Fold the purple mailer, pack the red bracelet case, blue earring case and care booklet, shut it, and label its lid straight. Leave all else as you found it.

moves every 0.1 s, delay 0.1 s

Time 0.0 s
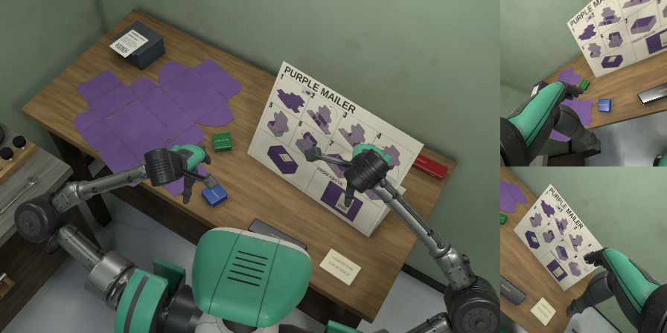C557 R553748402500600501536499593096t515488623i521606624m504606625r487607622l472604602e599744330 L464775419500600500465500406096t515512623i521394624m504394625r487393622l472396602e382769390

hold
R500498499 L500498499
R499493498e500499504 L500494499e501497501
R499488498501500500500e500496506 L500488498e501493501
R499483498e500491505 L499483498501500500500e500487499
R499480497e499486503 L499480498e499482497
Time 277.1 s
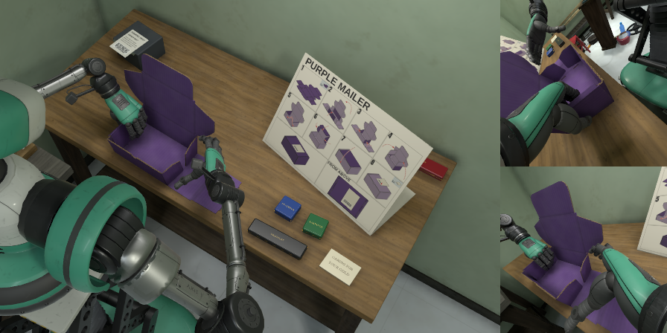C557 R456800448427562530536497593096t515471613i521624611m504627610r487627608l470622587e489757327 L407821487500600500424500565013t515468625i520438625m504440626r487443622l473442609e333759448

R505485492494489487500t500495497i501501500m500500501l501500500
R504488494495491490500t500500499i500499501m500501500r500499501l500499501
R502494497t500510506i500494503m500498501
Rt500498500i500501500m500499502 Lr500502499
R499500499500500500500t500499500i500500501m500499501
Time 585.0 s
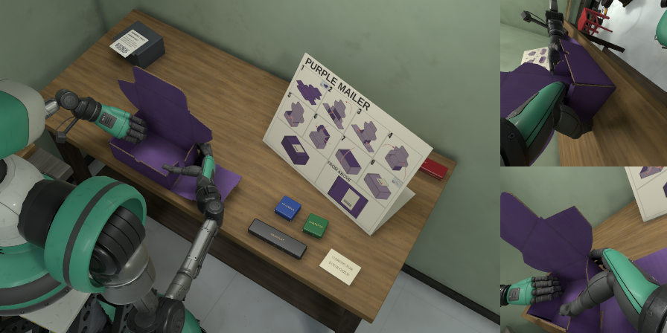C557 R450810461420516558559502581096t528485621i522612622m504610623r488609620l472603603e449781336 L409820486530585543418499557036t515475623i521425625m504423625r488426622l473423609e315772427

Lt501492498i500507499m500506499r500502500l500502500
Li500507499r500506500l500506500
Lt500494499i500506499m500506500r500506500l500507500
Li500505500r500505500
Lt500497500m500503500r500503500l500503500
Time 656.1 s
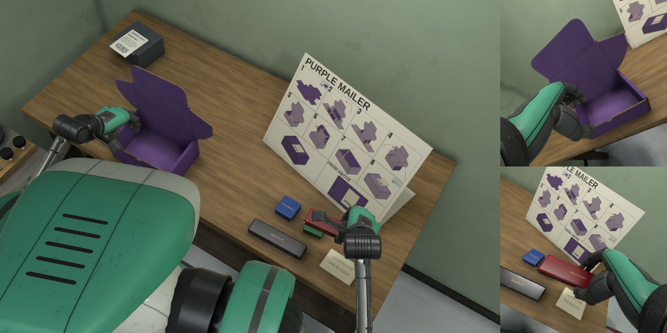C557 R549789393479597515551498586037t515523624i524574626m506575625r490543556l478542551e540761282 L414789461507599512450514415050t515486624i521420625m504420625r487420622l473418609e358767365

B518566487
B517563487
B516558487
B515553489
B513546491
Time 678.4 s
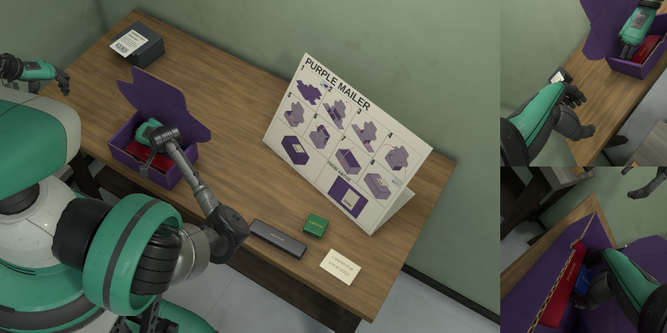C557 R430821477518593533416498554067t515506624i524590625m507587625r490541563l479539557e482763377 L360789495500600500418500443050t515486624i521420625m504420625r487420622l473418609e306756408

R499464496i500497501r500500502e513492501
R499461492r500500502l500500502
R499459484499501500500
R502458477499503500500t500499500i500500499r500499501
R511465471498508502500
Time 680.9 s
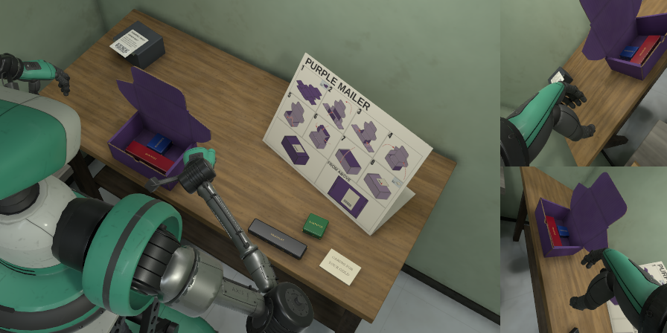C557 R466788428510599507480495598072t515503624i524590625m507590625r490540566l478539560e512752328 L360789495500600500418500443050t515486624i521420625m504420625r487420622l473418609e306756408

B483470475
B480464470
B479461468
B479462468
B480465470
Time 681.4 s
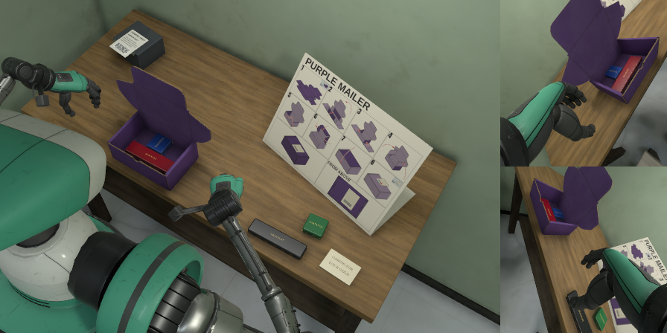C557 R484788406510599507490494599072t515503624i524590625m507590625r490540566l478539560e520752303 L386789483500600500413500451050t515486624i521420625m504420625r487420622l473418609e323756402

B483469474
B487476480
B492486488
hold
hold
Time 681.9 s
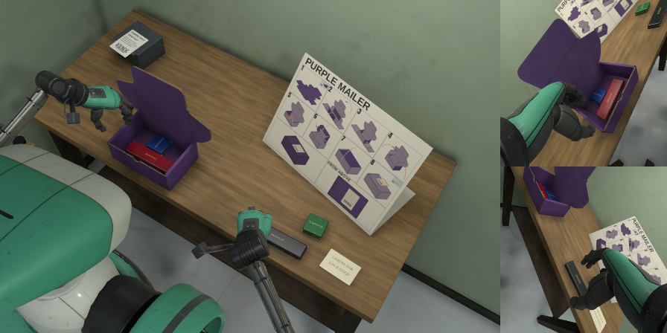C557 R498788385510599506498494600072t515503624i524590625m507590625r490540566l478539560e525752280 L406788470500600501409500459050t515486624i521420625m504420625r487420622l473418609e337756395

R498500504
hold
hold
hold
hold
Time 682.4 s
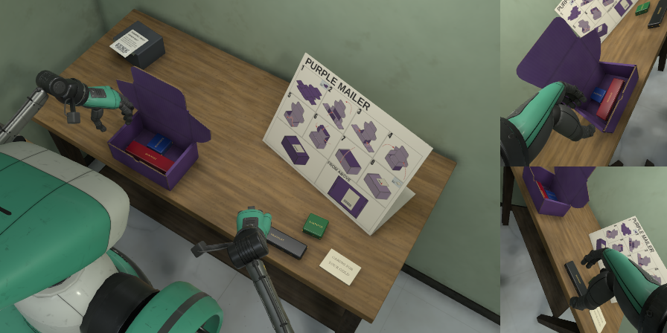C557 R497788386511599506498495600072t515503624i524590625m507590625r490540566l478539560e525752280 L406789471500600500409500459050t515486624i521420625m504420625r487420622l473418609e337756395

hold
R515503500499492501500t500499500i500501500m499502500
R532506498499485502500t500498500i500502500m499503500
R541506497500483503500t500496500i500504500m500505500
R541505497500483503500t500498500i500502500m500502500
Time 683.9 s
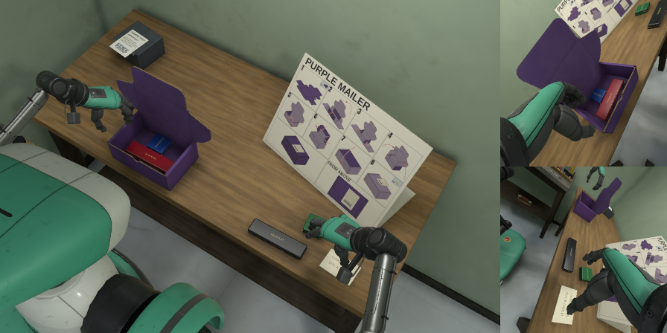C557 R545795383495600506430492571096t515490624i524604625m506603625r490540566l478539560e534742289 L406789471500600500409500459050t515486624i521420625m504420625r487420622l473418609e337756395

R522503499499490501500
R508501500m500501500
hold
R500500499500500499500
hold
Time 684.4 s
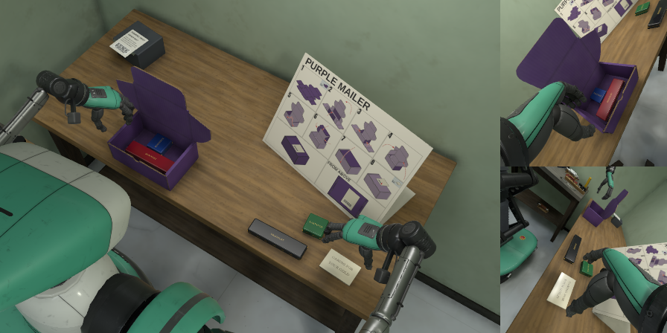C557 R555796383492600505420491560096t515487623i524605624m506606626r490540566l478539560e535743300 L406789471500600500409500459050t515486624i521420625m504420625r487420622l473418609e337756395

hold
hold
hold
R500500499
hold
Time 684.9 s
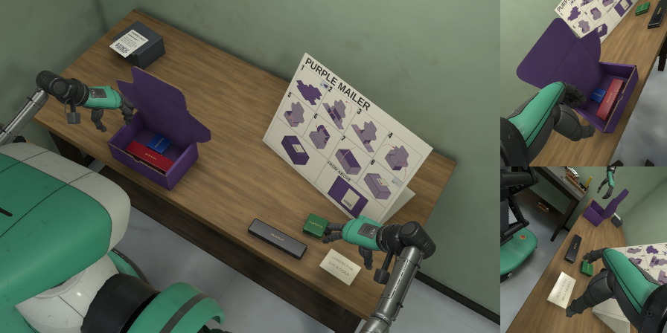C557 R555797382493600505420491560096t515487623i524605624m506606626r490540566l478539560e535743300 L406789471500600500409500459050t515486624i521420625m504420625r487420622l473418609e337756395

hold
hold
R499520502498500498500
R498541505497500496500
R497548506497500495500
R498543505497500495500
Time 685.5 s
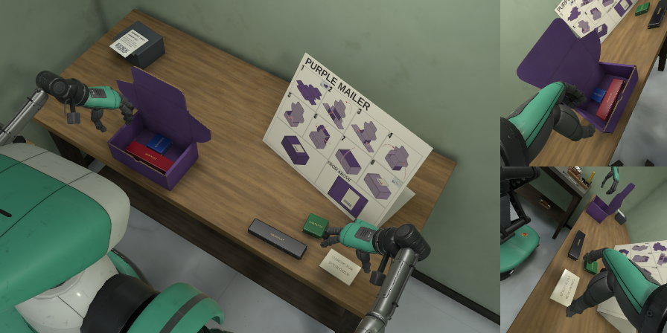C557 R555805383495600503420495560096t515487623i524605624m506606626r490540566l478539560e533745303 L406789471500600500409500459050t515486624i521420625m504420625r487420622l473418609e337756395

R498533503
R499522501
R500516500
R500513500
R500508500
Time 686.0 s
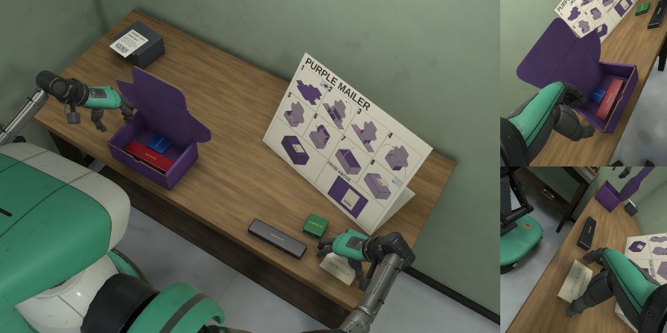C557 R555822384499600500420500560096t515487623i524605624m506606626r490540566l478539560e529749310 L406789471500600500409500459050t515486624i521420625m504420625r487420622l473418609e337756395

hold
hold
hold
Rt500502500i500497501m500499500
Rt500507502i500495502m500496501r500500499l500500498
R500502500t500509503i499493502m500493501r500500497l501500497
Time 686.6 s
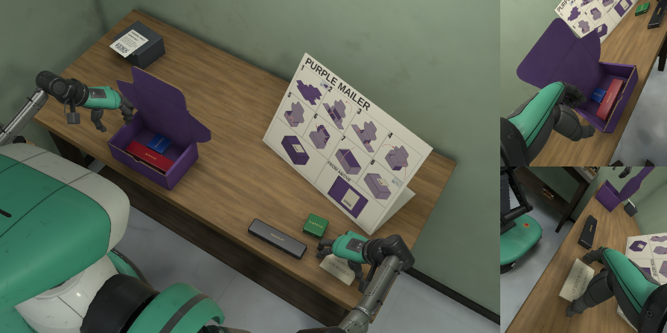C557 R555823385499600501420498560096t515488623i524605624m507606625r490540566l478539560e529750310 L406789471500600500409500459050t515486624i521420625m504420625r487420622l473418609e337756395

Rt500502501i500498500m499495501r500500501l501500500
Rt500502500i500498499m499494500
Rt500501500i500502499m499499500r500500502l500500502
R501501499t500505501i500499501m500496501r500500499l500501500
Rt500508501i500496501m500494501r500500497l500500497
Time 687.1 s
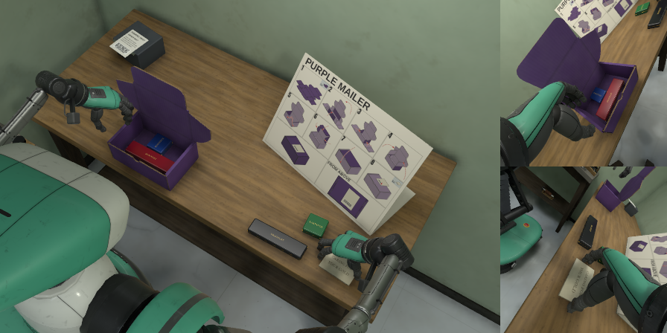C557 R555823385499600501420499560094t515493624i524599625m507604624r490540566l479539559e529750310 L406789471500600500409500459050t515486624i521420625m504420625r487420622l473418609e337756395

hold
Rt500506501r500500497l501500497
Rt500506501m500495501r500500497l501501498
Ri499496501r500500497l500501498
Rr500500497l500500498
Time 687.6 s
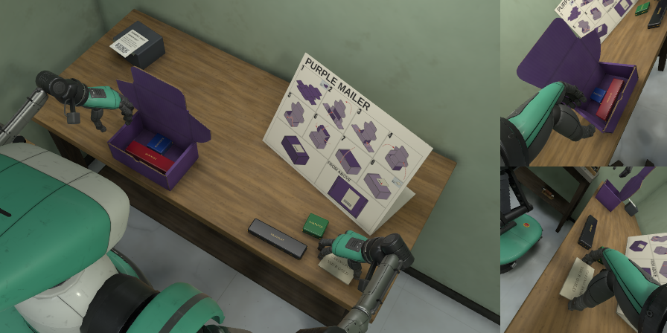C557 R555823385499600501420499560088t515497625i524599626m507602625r490540562l479540555e529750310 L406789471500600500409500459050t515486624i521420625m504420625r487420622l473418609e337756395

hold
Ri500495501r500501498l500501498
hold
hold
R500502498499508499500r499501499
R500502498499516499500
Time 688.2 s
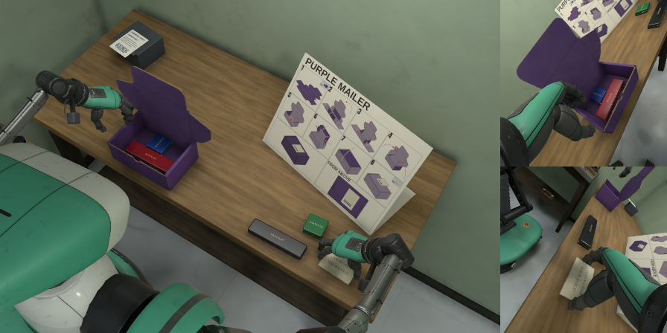C557 R555823385499600501421499561088t515497625i524599626m507601625r490541558l479541552e529750310 L406789471500600500409500459050t515486624i521420625m504420625r487420622l473418609e337756395

R500502497499519499500
R500502498499519499500e502500477
R500502498499519500500
R500502499499519500500
R500502498499519499500t502505501m498498501r500501499
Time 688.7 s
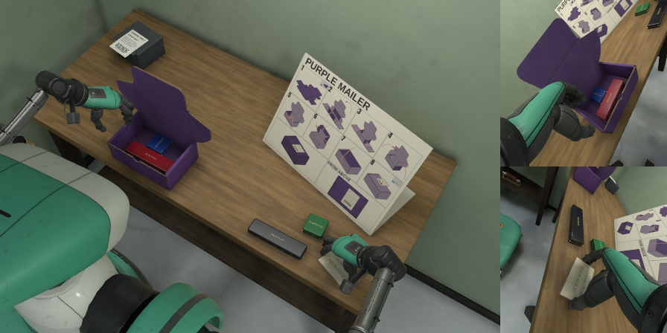C557 R554823384499600501445499583087t515497625i524599626m508600625r490541558l478541552e529751299 L406789471500600500409500459050t515486624i521420625m504420625r487420622l473418609e337756395

R500502498499519499500
R500502498499520499500
R499503498499520500500
R499503498499519500500
R500503498498519500500
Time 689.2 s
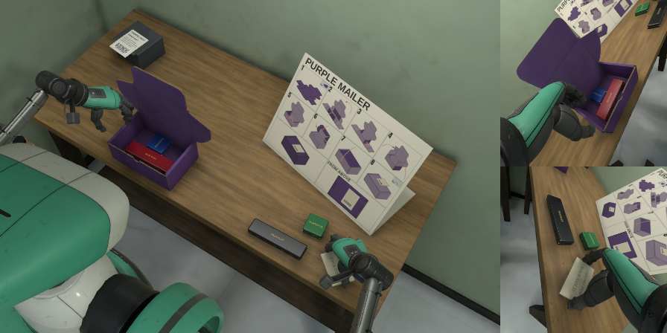C557 R553823384500600501477499597087t516497625i524599626m507601625r490542557l478541552e529750289 L406789471500600500409500459050t515486624i521420625m504420625r487420622l473418609e337756395

R500503498498519500500
R500503497499519500500
R500503497499519499500
R499503498498520500500
R499502498498520500500
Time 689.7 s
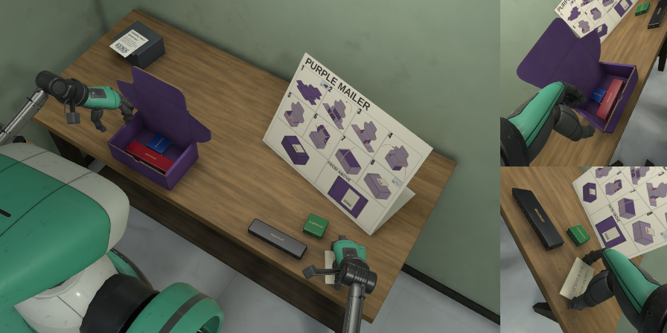C557 R553823383500600501510499599088t516497625i524599626m507601625r490542557l478541552e528749283 L406789471500600500409500459050t515486624i521420625m504420625r487420622l473418609e337756395

R499503498498519500500
R500503498499519500500
R500502497499519500500e493508498
R499502497498520500500
R499502498498519500500t499505501i500494501m499497500
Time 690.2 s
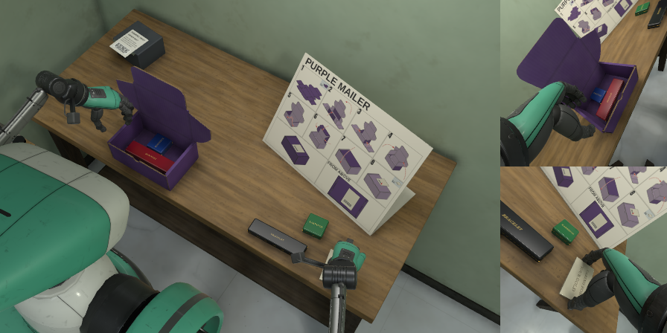C557 R552823383500600501543499590087t516497625i524599626m507601625r490542557l478541552e525752280 L406789471500600500409500459050t515486624i521420625m504420625r487420622l473418609e337756395

R500502498499512500500
hold
hold
hold
R494502491499501501500t501517501i499490501m499494500r500500501l500500501
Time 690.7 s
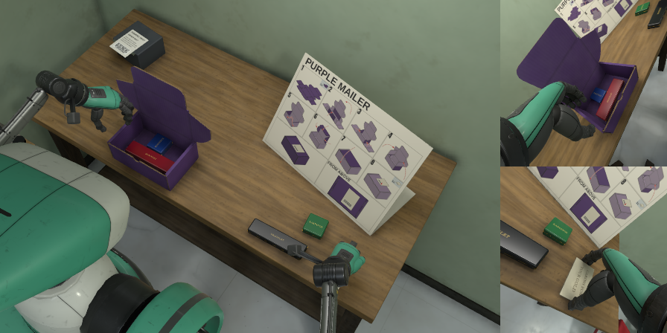C557 R552823383501600501555499583087t515497625i524598626m507600625r490542557l478541552e522755280 L406789471500600500409500459050t515486624i521420625m504420625r487420622l473418609e337756395

R488501483t502533499i498482501m499486500
R485501479t503545496i498475501m500479499
R486501479499501501500t502538498i499478502m500482500r500501499l500500499
R489502484t502528499i499482501m500486500r500501498l500501498
R492506489t501508499i499494500m500496500
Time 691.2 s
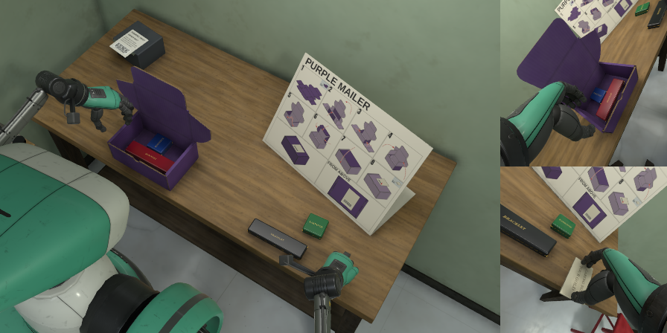C557 R547822375501600501556499583061t514514626i524595626m506586625r490542558l478541552e522752273 L406789471500600500409500459050t515486624i521420625m504420625r487420622l473418609e337756395

R496506494t502495500i499496500m500508501r500499500l500500501
Rt501488500i500501500m500511500r500499501
Rt501487500i500502500m500511500
Rt501488500i500503500m500509500r500500501
Rt500494500i500503500
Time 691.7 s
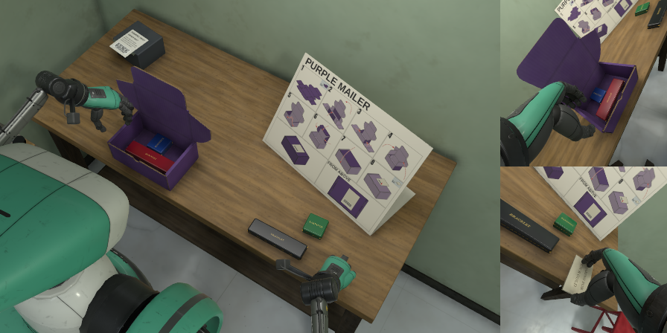C557 R545821373501600502556498583073t515507626i523594626m506595624r490542558l478541553e522751270 L406789471500600500409500459050t515486624i521420625m504420625r487420622l473418609e337756395

Rm500505501
R500506499i500502501m500505501
Rm500505501
Ri500501500
Rt500499500i500502499m500507501
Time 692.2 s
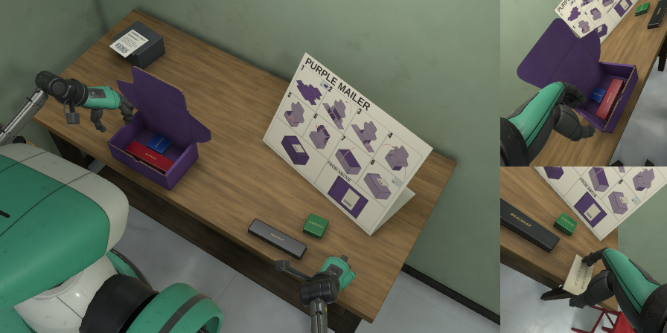C557 R545822373501600502556498583079t514503626i523597627m506597625r490542558l478541553e521751270 L406789471500600500409500459050t515486624i521420625m504420625r487420622l473418609e337756395

Rt500498500i500504499m500510501
Ri500506498
Rm500511500
Ri501504499
Rm501509500
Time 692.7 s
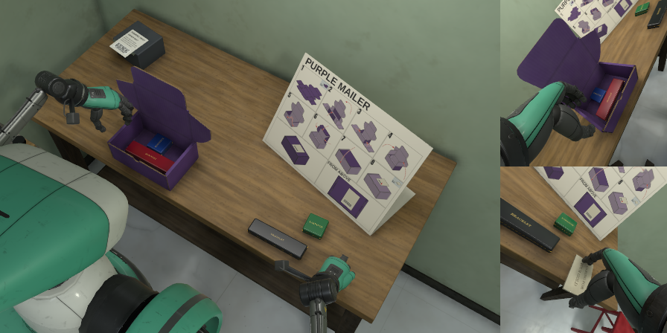C557 R545822373501600502556498583085t514500626i523598627m506602625r490542558l478541553e521751270 L406789471500600500409500459050t515486624i521420625m504420625r487420622l473418609e337756395

Rt501497500i501507498m501509500r500500501l501499501
Rt501492499i500507498m501509500r500498503l500500502
Rt500491498i500507498m500504500r500497504l501498503
Rt500493498i500506498m500501500l501499503
Rt500496499m500498500r500500502l500500502
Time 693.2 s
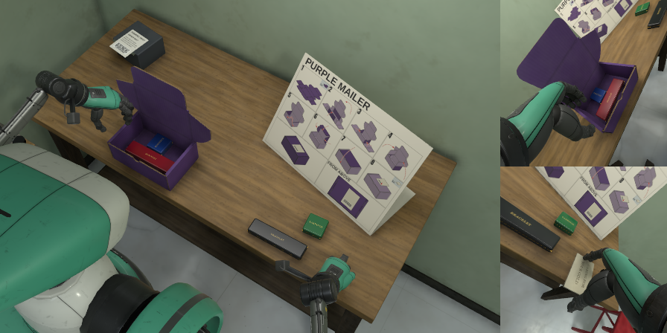C557 R545822373501600501556498583096t515492624i524607624m506612625r490539562l478540556e521751270 L406789471500600500409500459050t515486624i521420625m504420625r487420622l473418609e337756395

Rt500497499m500497500r500500502l500500502
Ri500499500m500495501r500500502
Rm500495501r500500502l500500502
Rm500494502
R499503498499500500500t500502501i500497501m500493501r500501502l501499501
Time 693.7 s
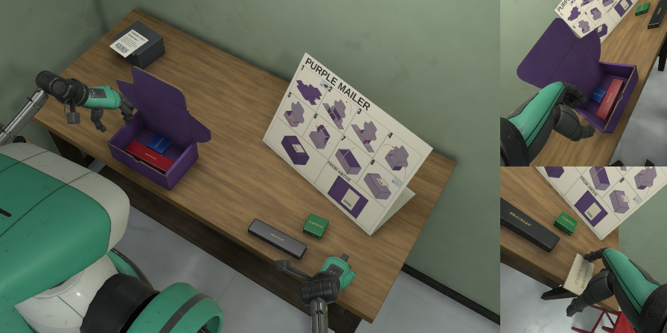C557 R545822373501600501556499583096t515488623i524607624m507610624r490539565l478540559e521751270 L406789471500600500409500459050t515486624i521420625m504420625r487420622l473418609e337756395

R497503494504500497500t500506501i500496501m500494501r500501501
R494502491510500494500t500510503i500494502m500493502r500501499l501500499
R494501491511500493500t500516503i500492502m500491501r500500497l500500497
R495500495510500494500t500514502i500494501m500492500r500500497l501500497
R497500497508500495500t500514502i500495501m500493500r500500497l501500497
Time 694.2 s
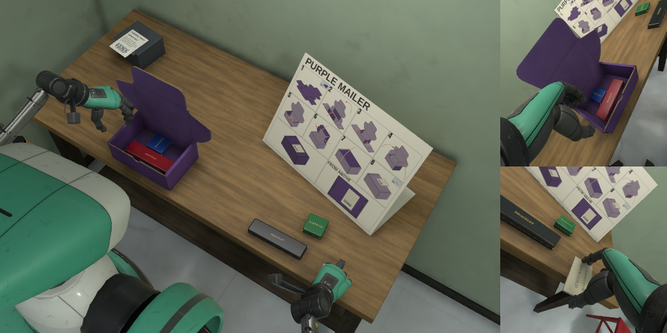C557 R544823371510599514555483582079t515503626i523595627m506599626r490540564l479539557e517752264 L406789471500600500409500459050t515486624i521420625m504420625r487420622l473418609e337756395

R498501498506500495500t500507500r500500497
R498501498506501496500t500490497i500509497m500499499r500500504l500500504e485507493
R498501497506501496500t500487497i500507497m500497499
R498501497506500496500t500491498i501501497
R498502497506500496500t500501499m500495500l500500501
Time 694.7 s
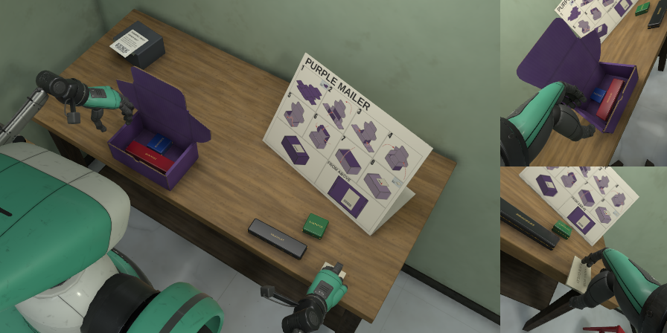C557 R543823370517595526554469578078t515501625i523595627m506593625r490540566l479539559e508756259 L406789471500600500409500459050t515486624i521420625m504420625r487420622l473418609e337756395

R498502497506500496500i500500499
R498501497506500496500t500504500i500496500m500495500
R498501497506500496500t500504500i500495500
R498501497506500495500t500505500m500495500
R498501498507500495500t500504500i500495500
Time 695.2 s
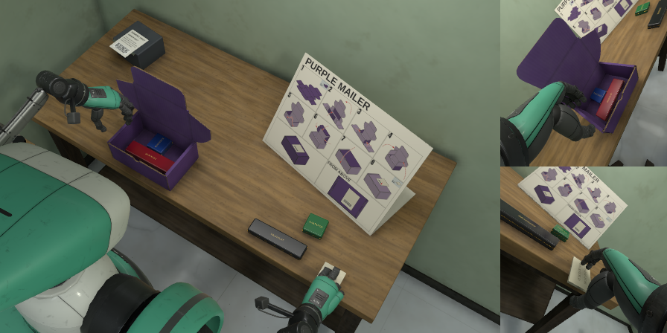C557 R542824369524590536551457574067t515505624i524588625m506587625r490540566l479539560e496761257 L406789471500600500409500459050t515486624i521420625m504420625r487420622l473418609e337756395

R499501498507500495500t500504500i500495500m500495500
R499501498508500495500t500504500i500495500
R498501497508500495500t500504500i500495500m500495500
R498500498508500495500t500504500i500495500
R499501498507500494500t500504500i500495500m500495500
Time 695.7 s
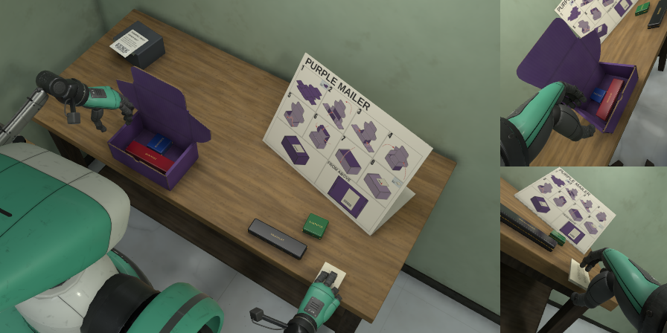C557 R542824368532582548546442567053t515512624i524581625m506580625r490540566l479539560e476768260 L406789471500600500409500459050t515486624i521420625m504420625r487420622l473418609e337756395

R499501498507500494500t500504500i500495500
R498501497508501495500t500504500i500495500m500495500
R498501498508501495500t500504500i500496500e470507525
R498501498507500495500t500504500i500495500m500495500
R499501498507500495500t500504500i500496500
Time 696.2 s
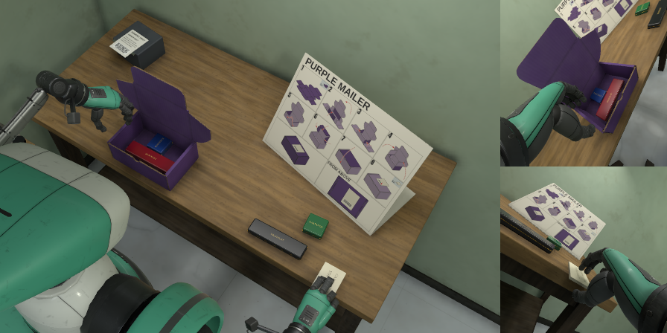C557 R541824367540571558540429558040t515518624i524573625m506573625r490540566l479539560e458773271 L406789471500600500409500459050t515486624i521420625m504420625r487420622l473418609e337756395

R500501498507500496500t500504500i500495500m500495500
R499502499506500497500t500505500i500496500m500496500
R499502500504500497500t500505500i500495500m500495500
R500502500504500497500t500505500m500496500e501502504
R500502500504500498500t500505500i500495500m500495500
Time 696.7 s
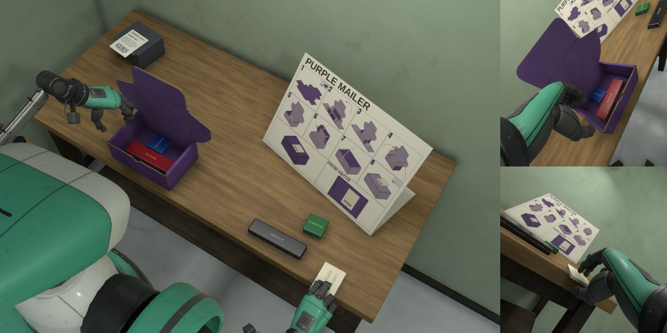C557 R541824367545561565534421550026t515525625i524566625m506566625r490540566l479539560e453775279 L406789471500600500409500459050t515486624i521420625m504420625r487420622l473418609e337756395

R500502500503500498500t500505500
R500501500503500498500t500505500e503501502
R501501500502500498500t500503499i500498499e504501500
Rt500509498i499495499m500495499r500500498l500500498
R500500500t500502500i500499500m500499500r500500499l500500499
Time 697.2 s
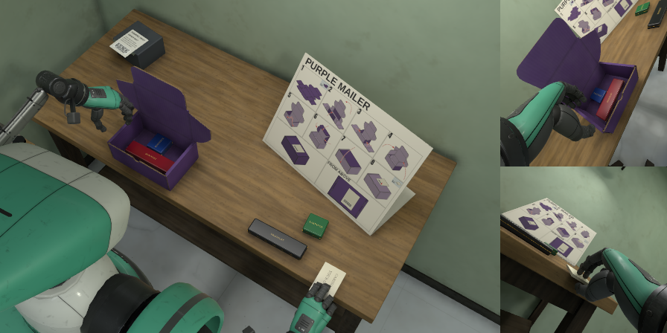C557 R541825367547556568532417546014t516532624i524561625m506561625r490540566l479539560e454776280 L406789471500600500409500459050t515486624i521420625m504420625r487420622l473418609e337756395

Rt500505499i500498500m500498499r500500498l500500499
Rt500505499i500498499r500501498l500501498
Rt500507498i499496499m500496499r500500497
Rt500507498i499495499m500496499r500500497l501500498
Rt501508497m500495498r500500497l500500498
Rt501510497i499494498m500494498l500500498
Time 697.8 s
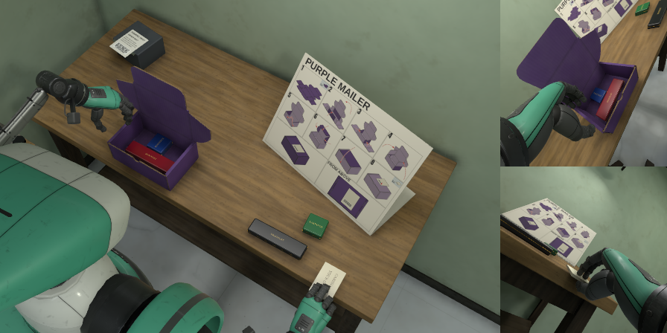C557 R541825367547556568531417546009t515536624i523559625m506559625r490540562l479540556e454776280 L406789471500600500409500459050t515486624i521420625m504420625r487420622l473418609e337756395

R500500500t501511497i499494498r500501498l500501498
Rt501512496m499493497
Rt501513496i499493498m499492497r499501498l500501498
R500499500
R501493500t501514495i499492497m500491496r500501498e502498492
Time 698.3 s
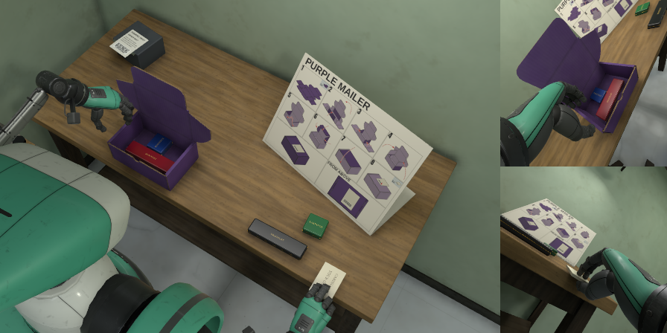C557 R541825367547555568531417546007t515536623i523558625m506559625r490541559l478541554e454776280 L406789471500600500409500459050t515486624i521420625m504420625r487420622l473418609e337756395

R501485500t501515495i499491497l500500499e503496485
R500475501499500501500t501516494i498490496m499490495r500501498
R501467502497500502500
R502460503495500503500
R503456503495500504500
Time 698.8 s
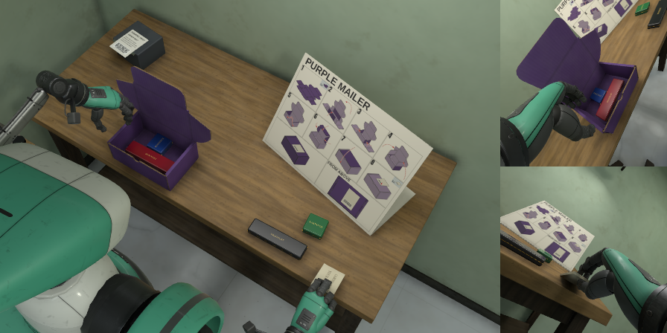C557 R541815367546558567533418548001t515539623i523556624m506556623r490542556l478541552e455773272 L406789471500600500409500459050t515486624i521420625m504420625r487420622l473418609e337756395

R503453503495500504500t502513495m500493497r500501499l500501499
R503453504494500504500
R503454504494500504500
R502457504495500504500
R501473503497500502500
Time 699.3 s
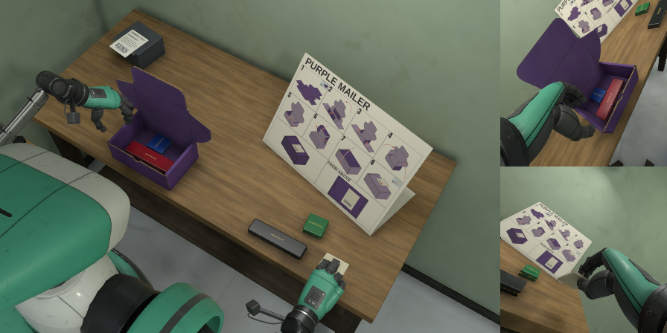C557 R543791368541568560539427556001t515540623i523556624m506556624r490543556l478542551e470765254 L406789471500600500409500459050t515486624i521420625m504420625r487420622l473418609e337756395

R500490501
hold
hold
hold
B499505500
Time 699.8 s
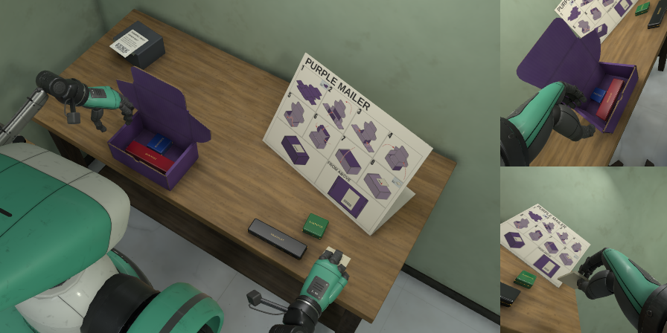C557 R542784369540571558540429558001t515540623i523556624m506556624r490543556l478542551e477761250 L406789471500600500409500459050t515486624i521420625m504420625r487420622l473418609e337756395

B499513500
B498523499
B498532499
B497540499
B497544499
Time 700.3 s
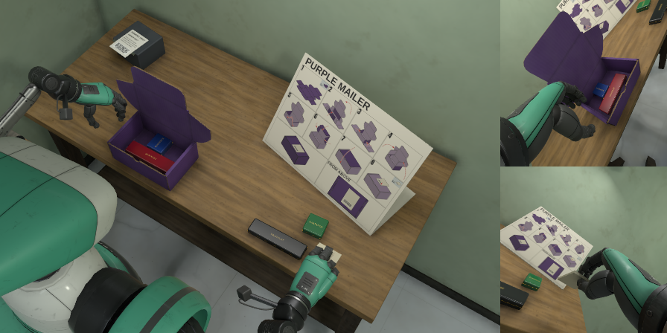C557 R535785373540571559540429558001t515540623i523556624m506556624r490543556l478542551e469761255 L399789475500600500409500459050t515486624i521420625m504420625r487420622l473418609e329756400

B496547499
B497549499
B497548499
B497545499
B497540499
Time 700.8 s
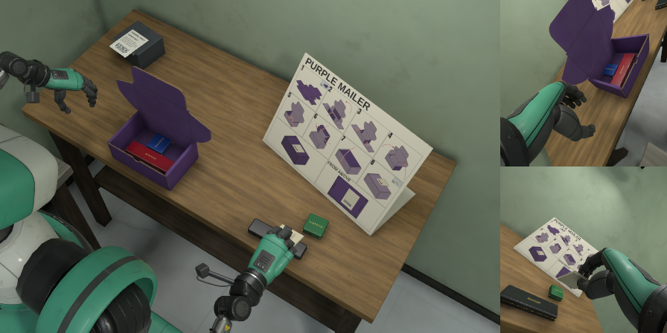C557 R513784385540570558540429558001t515540623i523556624m506556624r490543556l478542551e447761267 L377789488500600500409500459050t515486624i521420625m504420625r487420622l473418609e308756413

B497533499
B498525500
B499515500
hold
hold
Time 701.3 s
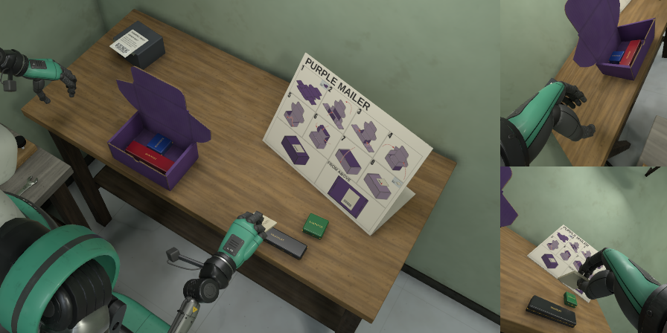C557 R499784393541570558540429558001t515540623i523556624m506556624r490543556l478542551e433761275 L363789496501600500409501459050t515486624i521420625m504420625r487420622l473418609e294756421

hold
hold
hold
hold
hold
